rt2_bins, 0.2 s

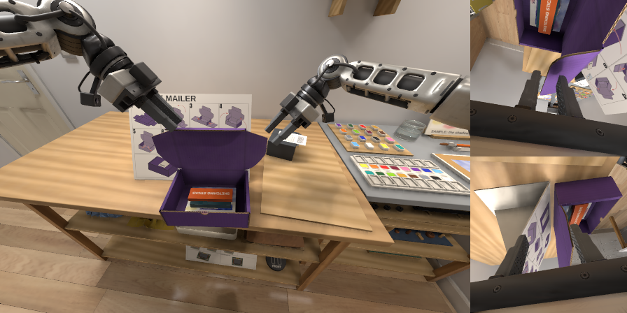R 519 -183 184, 1 62 -79, -100 1 0, 62. L 469 79 267, -10 -61 -79, 98 -18 1, 25. Base. Head -8 38. Camera 125 -13 425, 78 -11 -62, -14 -99 0

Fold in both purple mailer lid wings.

0 128 128 128 128 128 128 111 140 163 123 128 125 122 182 128 128 128 128 128
